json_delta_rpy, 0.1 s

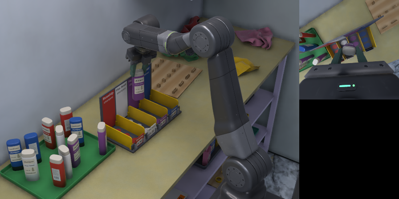R 617 -199 255, 24 -9 -97, -38 -92 -1, 43. Base. Camera -276 1054 1212, 45 -68 -58, -83 -56 0

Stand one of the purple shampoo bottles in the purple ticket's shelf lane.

{"arm": {"position": {"x": 4.9, "y": -8.3, "z": -9.0}, "rotation": {"roll": 0.1, "pitch": 0.0, "yaw": 3.7}, "grip": 0.35}}
